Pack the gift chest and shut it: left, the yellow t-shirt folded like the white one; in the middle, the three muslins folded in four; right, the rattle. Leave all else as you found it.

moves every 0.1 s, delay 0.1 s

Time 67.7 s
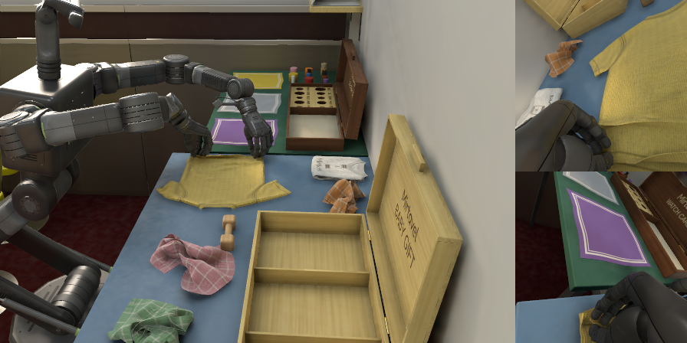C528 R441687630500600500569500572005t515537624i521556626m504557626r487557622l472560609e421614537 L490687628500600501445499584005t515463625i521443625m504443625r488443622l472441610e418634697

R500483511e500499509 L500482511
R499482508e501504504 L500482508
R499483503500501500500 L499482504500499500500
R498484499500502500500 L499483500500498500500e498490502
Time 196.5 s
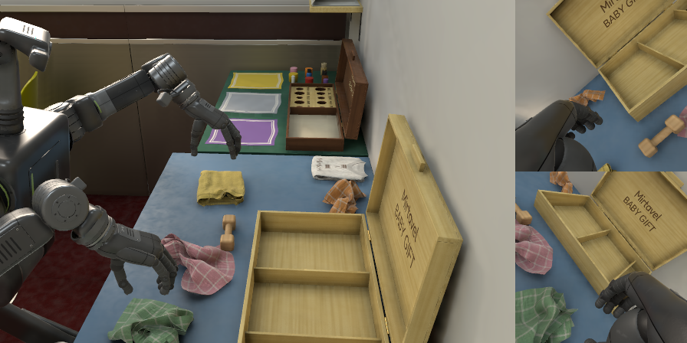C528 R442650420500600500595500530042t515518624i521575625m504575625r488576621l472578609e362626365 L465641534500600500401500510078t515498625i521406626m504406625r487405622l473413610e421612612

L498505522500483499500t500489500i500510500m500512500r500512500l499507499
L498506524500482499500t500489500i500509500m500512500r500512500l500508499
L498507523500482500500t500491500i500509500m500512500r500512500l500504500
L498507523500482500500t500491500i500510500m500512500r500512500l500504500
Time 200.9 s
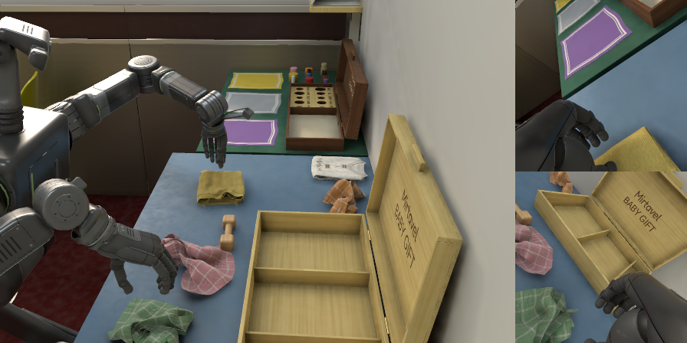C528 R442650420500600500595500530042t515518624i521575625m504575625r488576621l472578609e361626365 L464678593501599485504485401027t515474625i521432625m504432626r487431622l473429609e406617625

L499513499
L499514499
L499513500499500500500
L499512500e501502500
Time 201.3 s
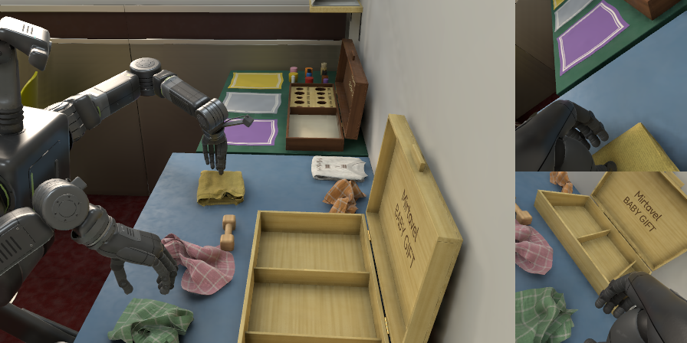C528 R442650420500600500595500530042t515518624i521575625m504575625r488576621l472578609e361626365 L464684592500599485504485401027t515474625i521432625m504432626r487431622l473429609e407620625

L499510500e501499499
L499506499
L500503500
hold
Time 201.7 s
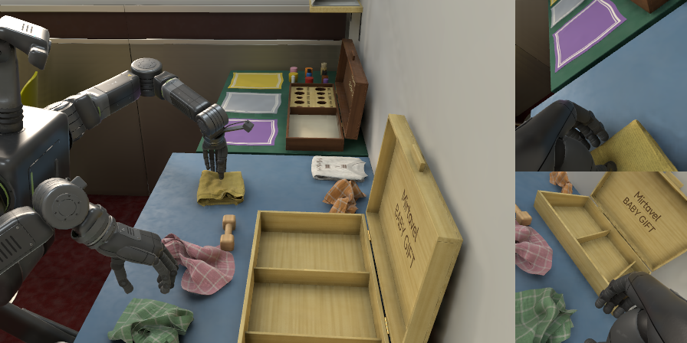C528 R442650420500600500595500530042t515518624i521575625m504575625r488576621l472578609e361626365 L464687592501599485505485401027t515474625i521432625m504432626r487431622l473429609e408619625

L499500500
hold
L499499500
hold
Lt500497500i500502500m500503500r500503500l500502500
Lt500494500i500505500m500506500r500506500l500505500
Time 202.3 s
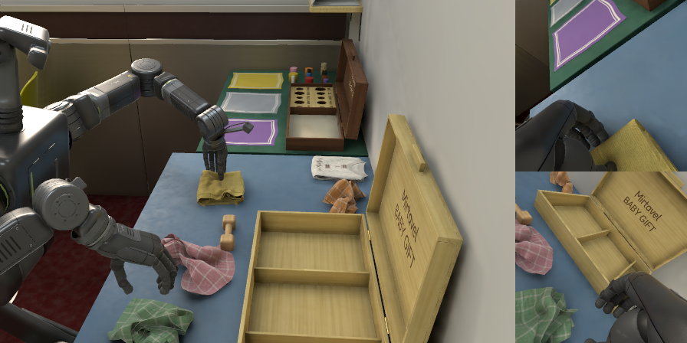C528 R442650420500600500595500530042t515518624i521575625m504575625r488576621l472578609e361626365 L464688592501599485505485401026t515474625i521433625m504433626r487432622l472430609e408620625

Ll500505500
Lt500494500i500505500m500506500r500506500l500505500
Lt500494500i500505500m500506500r500506500l500505500
Lt500494500i500505500m500506500r500506500l500505500
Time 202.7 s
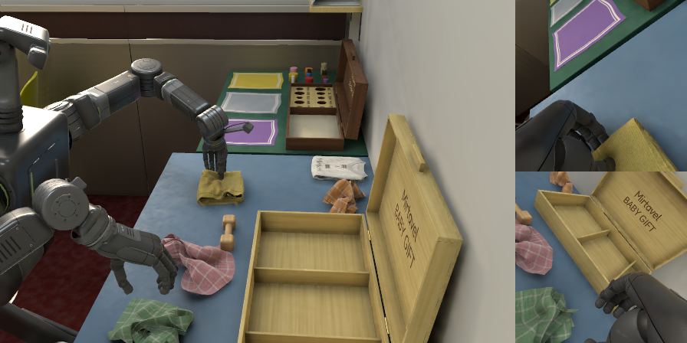C528 R442650420500600500595500530042t515518624i521575625m504575625r488576621l472578609e361626365 L464688592501599485504485401013t515468625i521439625m504441626r487440622l472437609e408620625

Lt500494499i500505500m500506499r500506500l500505500
Lt500493499i500506500m500507499r500506500l500505500
Lt500493499i500506499m500506499r500506500l500505500
Li500507499m500506499r500506499l500506500
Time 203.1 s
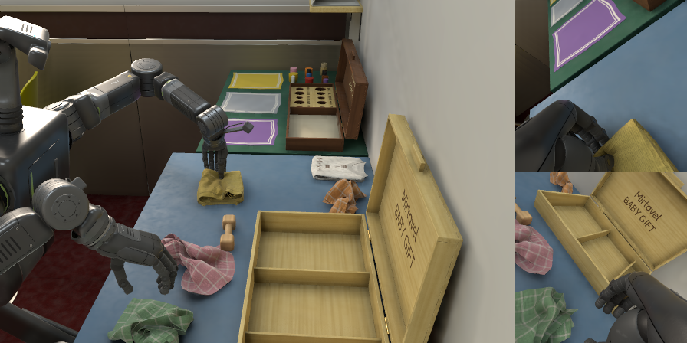C528 R442650420500600500595500530042t515518624i521575625m504575625r488576621l472578609e361626365 L464688592501599485504485401005t515465625i521443626m504446626r487446622l472442609e408620625

Lt500498499i500507499m500506499r500506499l500506500
Li500507499m500506499l501506500
Li500507498
Lt501483495i499507497m501503498
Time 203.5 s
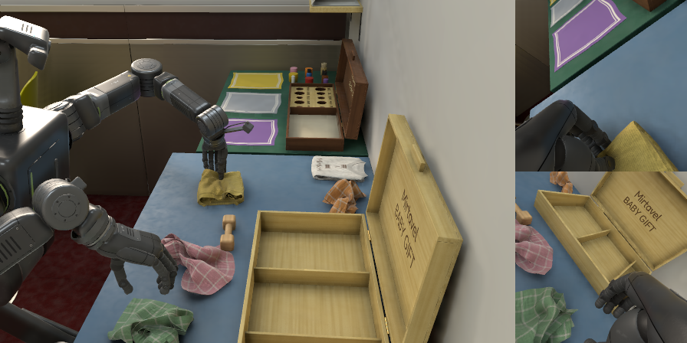C528 R442650420500600500595500530042t515518624i521575625m504575625r488576621l472578609e361626365 L464687592501599485504485401004t515468626i522448626m504450626r487452622l472450610e408620625

Lt503470490i498511495m501506496
Lt504460482i498517492m501509494
hold
hold
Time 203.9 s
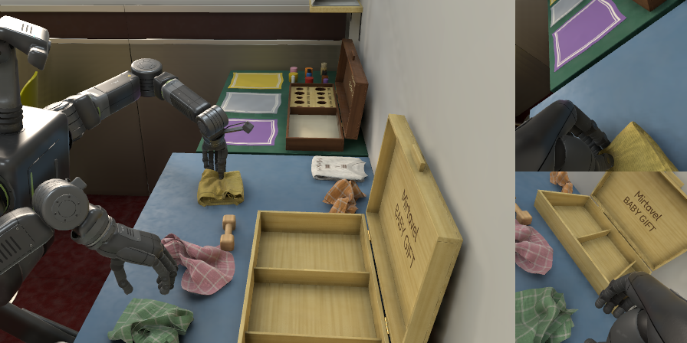C528 R442650420500600500595500530042t515518624i521575625m504575625r488576621l472578609e361626365 L464687592501599485504485401001t515464625i520447626m503449626r487453621l473451609e408620625

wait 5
L499498500
L500495500
L500492499
L500489499t505465483
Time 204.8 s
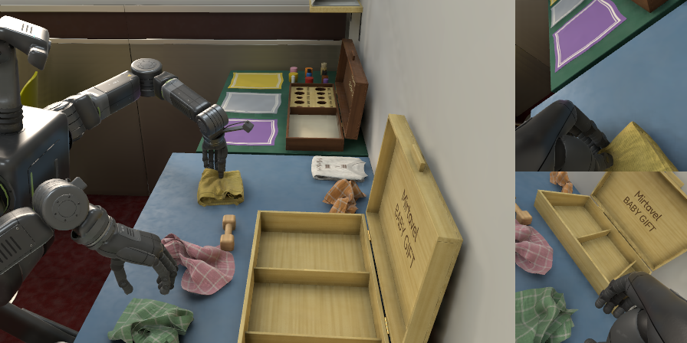C528 R442650420500600500595500530042t515518624i521575625m504575625r488576621l472578609e361626365 L464686592501599485505485401000t514463625i519447626m503449626r487453621l473451609e408619625

L500487498501501500500
L500485497
L500484495
L500484494
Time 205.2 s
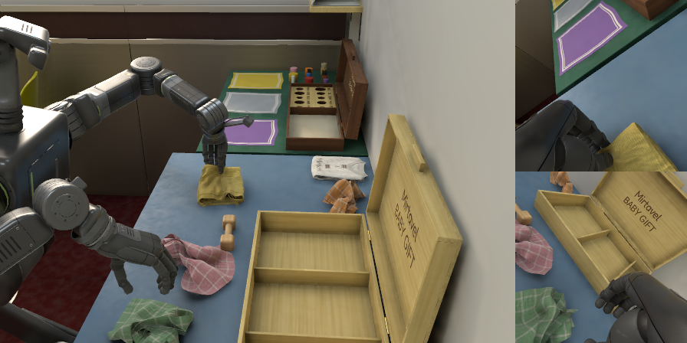C528 R442650420500600500595500530042t515518624i521575625m504575625r488576621l472578609e361626365 L464680591500599485504485401000t514463625i519447626m503449626r487453621l473451609e408617624

L499485494
L499486494
L500487494
L500488494
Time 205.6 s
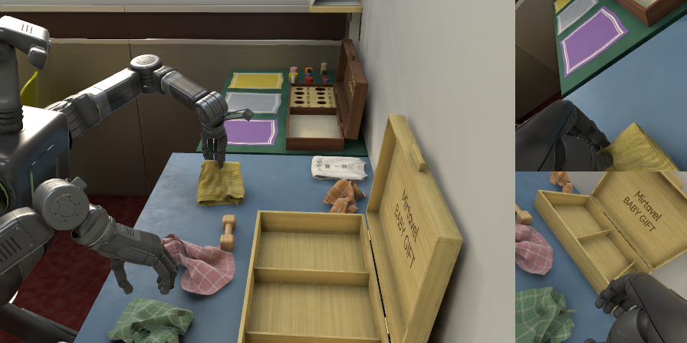C528 R442650420500600500595500530042t515518624i521575625m504575625r488576621l472578609e361626365 L464675588500599486504486401000t514463625i519447626m503449626r487453621l473451609e409616623

L499492495
L499495497
L499497498
hold
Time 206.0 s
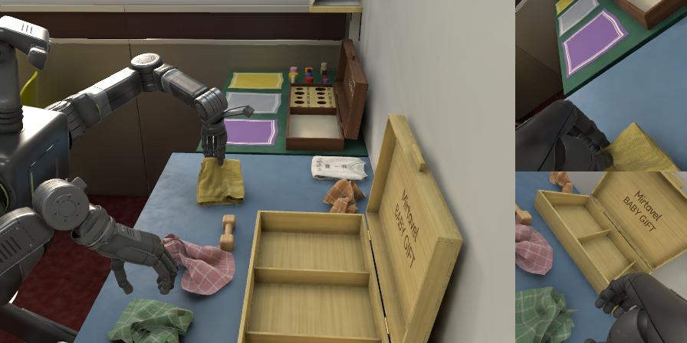C528 R442650420500600500595500530042t515518624i521575625m504575625r488576621l472578609e361626365 L465673586500599486504486401000t514463625i519447626m503449626r487453621l473451609e410615623

hold
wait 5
L499495498
Re500500499 L499491496e502493497
L499486492e504485492
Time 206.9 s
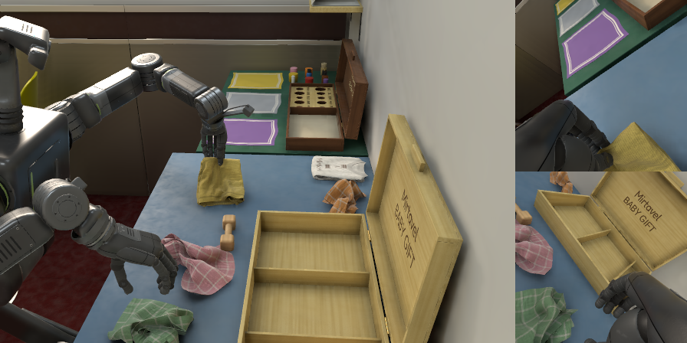C528 R442650420500600500595500530042t515518624i521575625m504575625r488576621l472578609e361626365 L464671585500599486504486401000t514463625i519447626m503449626r487453621l473451609e410614622

L499482488501499500500e505482491
L500476485502499500500e508481487
L500473483503500500500e508474483
L499472482504501500500e506467480
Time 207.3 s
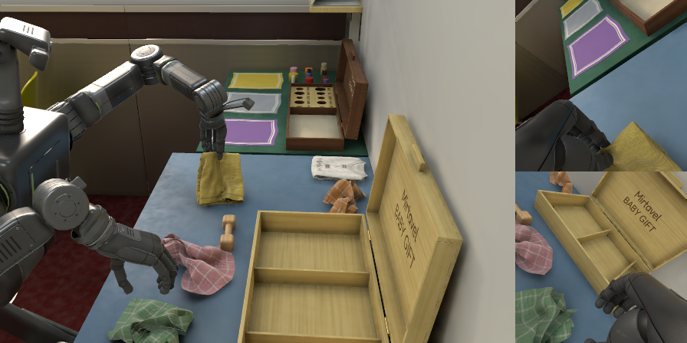C528 R442650420500600500595500530042t515518624i521575625m504575625r488576621l472578609e362626365 L465663580500599488504488401000t514463625i519447626m503449626r487453621l473451609e413605617

L500470482504501499500e505468479
L500469482504502500500e505473479
L500469482505504500500e503472477
L501470482505505500500e502474478
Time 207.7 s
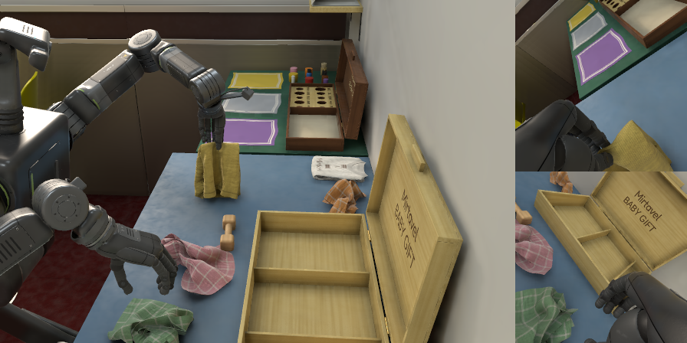C528 R442650420500600500595500530042t515518624i521575625m504575625r488576621l472578609e361626365 L465650572500600495501495400000t514463625i519447626m503449626r487453621l473451609e415592608

L502473483505506500500e501475477
L502477484504507500500e499477479
L502481485503508500500e499483483
L503483486502509500500e500489487
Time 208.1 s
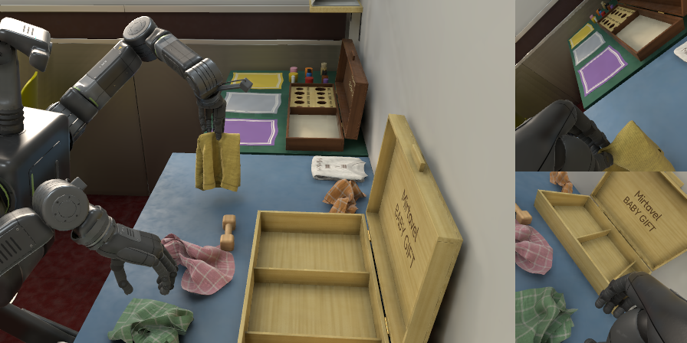C528 R442650420500600500595500530042t515518624i521575625m504575625r488576621l472578609e361626365 L466640565500600501491501400000t515463625i519446626m503449626r487453621l473451609e415583599

L505485487502511499500
L506486487502512499500
L506486487502513499500
L506487487502514499500
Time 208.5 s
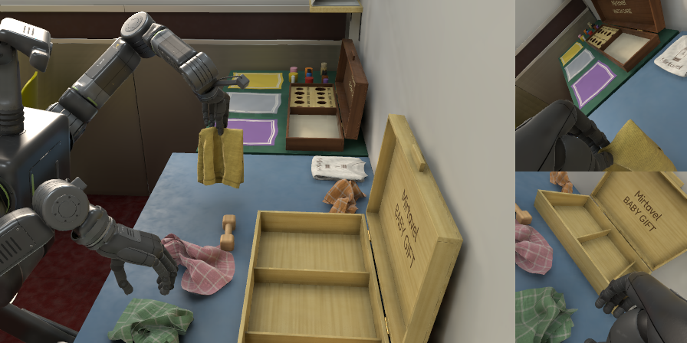C528 R442650420500600500595500530042t515518624i521575625m504575625r488576621l472578609e362626365 L469635559501600504474504403000t515462625i519446626m503449626r487453621l473451609e415580595

L506489488501515499500
L507490488501515499500
L508490487501515499500
L509492487502515499500
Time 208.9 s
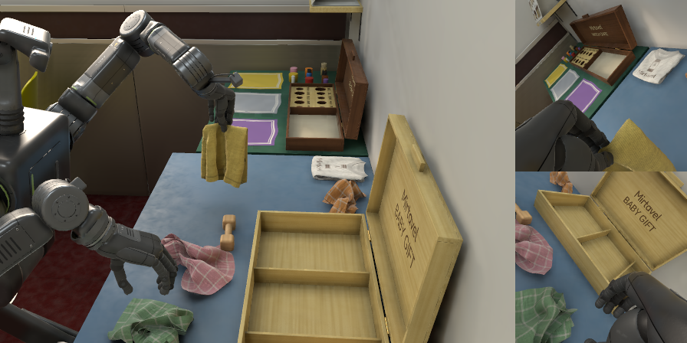C528 R442650420500600500595500530042t515518624i521575625m504575625r488576621l472578609e362626365 L473630554503600506454507412000t516462625i519446626m503449626r487453621l473451609e415579594

L509493486502515499500e501496494
L509494485502514498500e501496492
L509494483502513498500e502497492
L511496482502513498500e505499491
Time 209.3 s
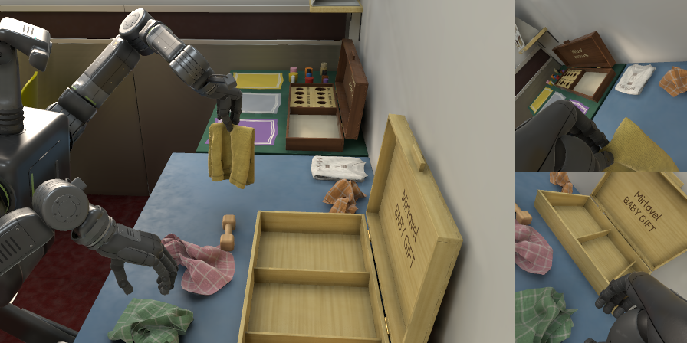C528 R442650420500600500595500530042t515518624i521575625m504575625r488576621l472578609e362626365 L477628547506599508437510423000t516462625i519446627m503449626r487453621l473451609e416578590

L512496481502513497500
L512497480502514496500
L513497478502514496500
L515496477502514496500e510506490
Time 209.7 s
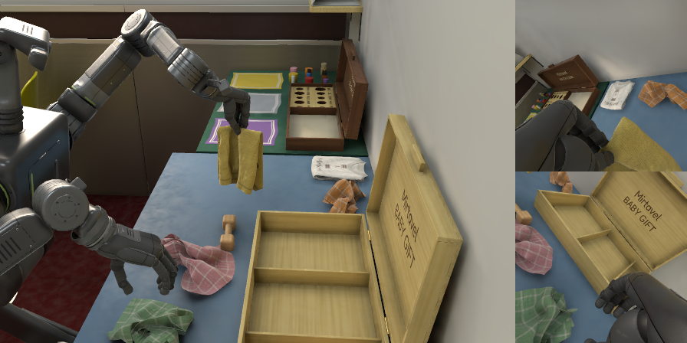C528 R442650420500600500595500530042t515518624i521575625m504575625r488576621l472578609e361626365 L482627539512599510425515436000t517462625i519445627m503449626r487453621l473451609e418577588

L516496477502514496500e509506490
L517497477502514496500e508504489
L517497477502513496500e507502488
L518496476502513495500
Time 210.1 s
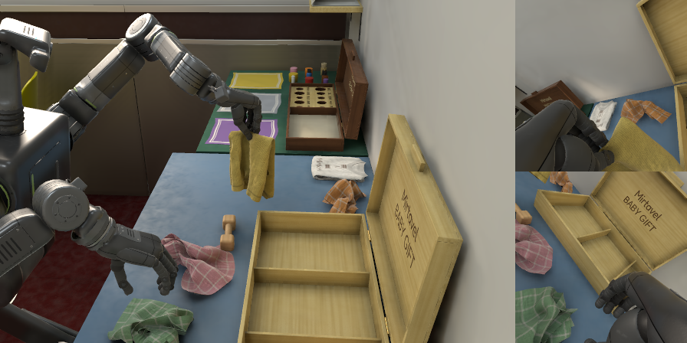C528 R442650420500600500595500530042t515518624i521575625m504575625r488576621l472578609e362626365 L490626529519598510415521453000t517461625i519445627m503450626r487453621l473451609e421579583

L518498477502513495500
L519498477501512495500
L519498478501511495500
L519499479501511495500
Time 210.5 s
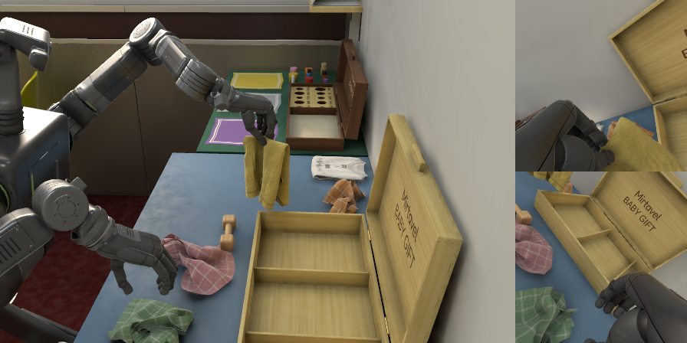C528 R442650420500600500595500530042t515518624i521575625m504575625r488576621l472578609e361626365 L499625519527596509409528469000t518461624i519444627m503450625r487453621l473451609e425581578

L520499480501510494500i501523490
L520499481501509494500e507505486
L520500481501509494500e507505485
L521501482501509495500e508508486
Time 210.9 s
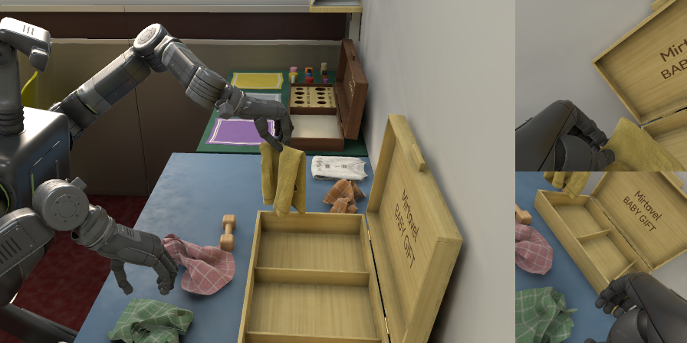C528 R442650420500600500595500530042t515518624i521575625m504575625r488576621l472578609e361626365 L509625508536593506408537485000t519460624i519444627m503450625r487453621l473451609e429584571

L522502483500508495500e509510487
L523503483500507494500e509511486
L523504483500507493500e509512486
L524506483500507494500e509514485
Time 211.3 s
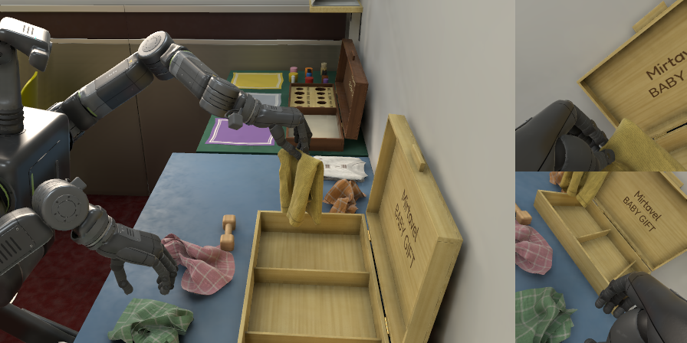C528 R442650420500600500595500530042t515518624i521575625m504575625r488576621l472578609e361626365 L518627502543590503410543494000t519460624i519444627m503451625r487453621l473451609e432587567

L525505484500507494500
L526506484499507494500
L525507485499506493500
L523506487499505494500
